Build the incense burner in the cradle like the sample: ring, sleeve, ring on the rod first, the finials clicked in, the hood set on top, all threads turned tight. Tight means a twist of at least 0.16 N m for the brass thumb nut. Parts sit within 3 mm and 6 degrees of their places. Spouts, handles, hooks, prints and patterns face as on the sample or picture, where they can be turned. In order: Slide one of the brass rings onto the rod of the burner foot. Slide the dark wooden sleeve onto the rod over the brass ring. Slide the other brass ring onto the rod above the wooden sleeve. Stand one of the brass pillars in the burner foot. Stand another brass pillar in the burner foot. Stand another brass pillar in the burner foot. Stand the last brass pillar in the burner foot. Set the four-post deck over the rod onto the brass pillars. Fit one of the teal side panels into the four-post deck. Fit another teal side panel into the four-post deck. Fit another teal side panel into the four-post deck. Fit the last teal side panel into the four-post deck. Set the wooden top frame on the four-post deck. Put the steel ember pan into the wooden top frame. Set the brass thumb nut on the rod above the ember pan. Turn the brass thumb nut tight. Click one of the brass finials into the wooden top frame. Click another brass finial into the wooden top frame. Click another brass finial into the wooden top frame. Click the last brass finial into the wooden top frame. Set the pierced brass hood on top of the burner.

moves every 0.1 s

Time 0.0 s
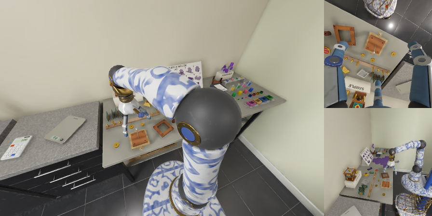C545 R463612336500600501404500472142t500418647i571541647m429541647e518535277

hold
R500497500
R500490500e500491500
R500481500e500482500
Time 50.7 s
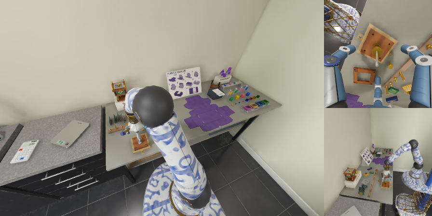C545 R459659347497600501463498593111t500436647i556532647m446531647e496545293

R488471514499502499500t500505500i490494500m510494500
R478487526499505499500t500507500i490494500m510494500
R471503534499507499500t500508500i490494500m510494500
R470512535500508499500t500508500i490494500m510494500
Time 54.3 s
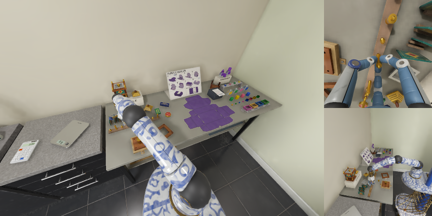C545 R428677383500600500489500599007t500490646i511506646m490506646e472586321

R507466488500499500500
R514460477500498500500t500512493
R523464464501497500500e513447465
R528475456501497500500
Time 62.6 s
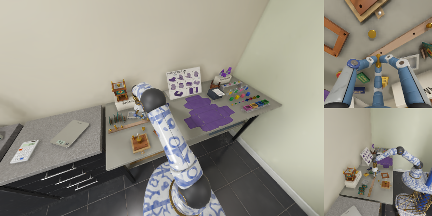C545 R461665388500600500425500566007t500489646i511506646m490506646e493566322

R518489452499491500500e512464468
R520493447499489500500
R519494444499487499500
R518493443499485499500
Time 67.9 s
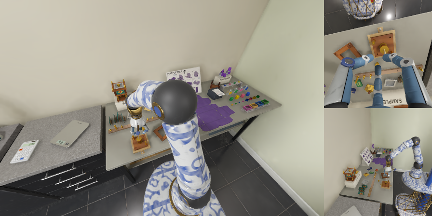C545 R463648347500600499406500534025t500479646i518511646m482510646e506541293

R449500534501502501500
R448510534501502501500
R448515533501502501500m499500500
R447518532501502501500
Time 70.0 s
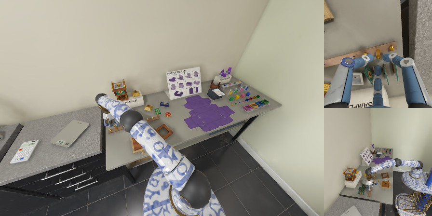C545 R407672375498600502409497540026t500479646i518511646m482510646e468594321

R499521500t500504500i497498500m504498500
R500518500t500504500
R501510500t500504500i497498500m504498500
Rt500504500i497498500m504498500
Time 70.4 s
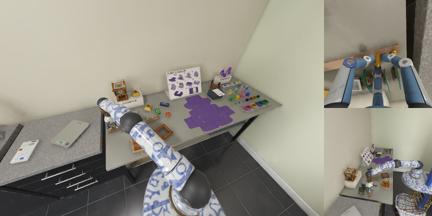C545 R407679375498600502409497540018t500483646i516509646m485508646e467597321

Rt500504500i497498500m504498500
Rt500504500i496498500m504498500
Rt500504500i496498500m504498500
Rt500504500i496498500m504498500
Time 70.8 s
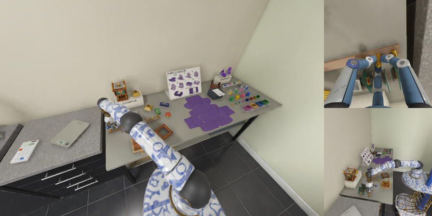C545 R407679375498600502409497540010t500488647i512507647m489506647e467597321

Rt500502499i497498499m503498498
Rt500507496i491495495m509494494
Rt500511493i486492490m515491489
Rt500512493i484491490m516491490
Ri485491491
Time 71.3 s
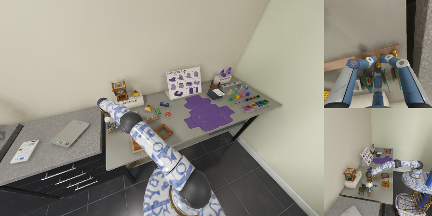C545 R407679375498600502409497540007t500489646i511506646m490505646e467597321

hold
hold
R500490500
R502478498
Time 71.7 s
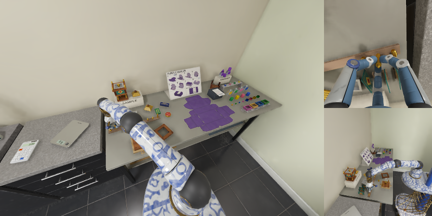C545 R407678375498600502409497540007t500489646i511506646m490506646e467597321

R508465492500498500500
R517457485500495499500
R529460476499492499500
R538470468499489500500
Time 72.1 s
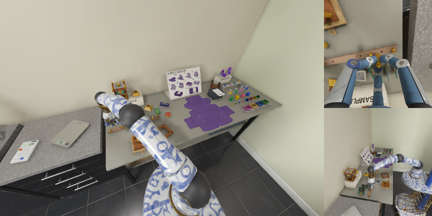C545 R413663370498600502406497534007t500489646i511506646m490506646e473578316

R544480463499487500500e531441473
R546487460499486499500
R546494459499487499500
R546499460499488499500
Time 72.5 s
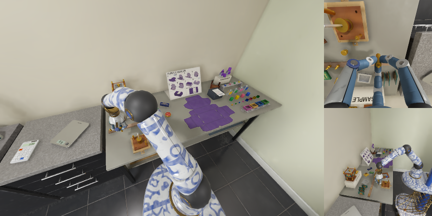C545 R431657354497600502401497517007t500489646i511506646m490506646e487555305

R546504461499488499500
R544510463498489499500
R539520467498491499500
R531528474499494499500
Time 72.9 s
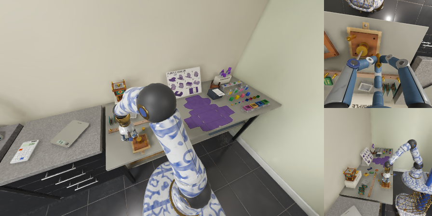C545 R449661339497600500400497501007t500489646i511506646m490506646e497546298

R519527484
R508520494499499499500
R502512499
R500506500
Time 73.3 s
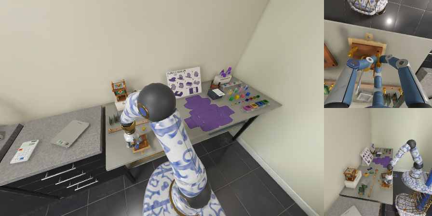C545 R454670335498600499400498499007t500489646i511506646m490506646e497547299

hold
hold
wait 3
R500501500
R500504500
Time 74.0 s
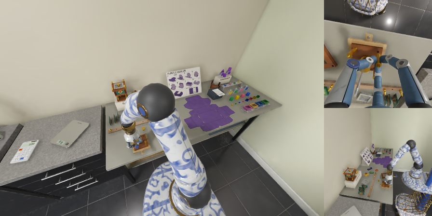C545 R454671335498600499400498499007t500489646i511506646m490506646e496547299

R500505501
R500505501
R500505501501500501500
R500505500
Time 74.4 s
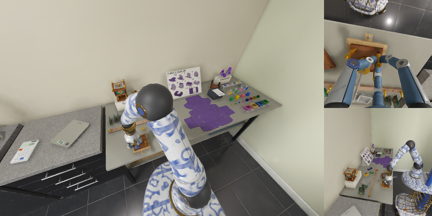C545 R454673335498600500400498499007t500489646i511506646m490506646e495548300

R500505500
R500505500
R500505500
R500505499
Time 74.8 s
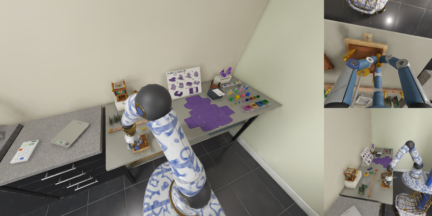C545 R454675335497600500400497499007t500489646i511506646m490506646e494549301

R500499500
Ri485491491m514491492
hold
hold
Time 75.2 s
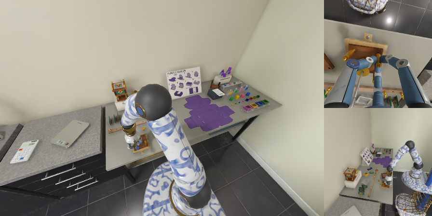C545 R454675335497600500400497499007t500489646i511506646m490506646e495549301

hold
hold
R501496499
R501492499499500499500
